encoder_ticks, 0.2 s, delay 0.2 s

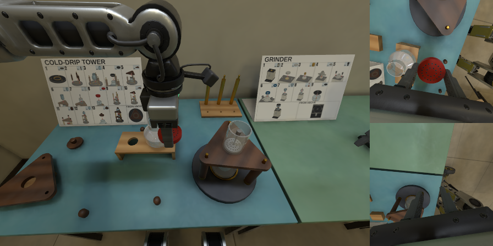R joints 80 99 -64 120 -70 103 93, 278 -396 252, -6 16 -98, -93 -37 0, 38. L joints 105 24 -91 114 -75 90 1, 339 37 239, 0 1 -100, -100 -1 0, 57. Torso joints 341. Base. Head 0 46. Camera 121 0 495, 69 0 -72, 0 -100 0
2957,3171,1323,3411,1250,3218,3110,38,3242,2318,1015,3347,1193,3067,2056,57,341,0,0,2048,2048,2572

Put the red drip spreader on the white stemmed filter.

2956,3171,1322,3411,1251,3217,3109,38,3267,2061,1047,3089,1220,3093,2062,53,341,0,0,2048,2048,2572
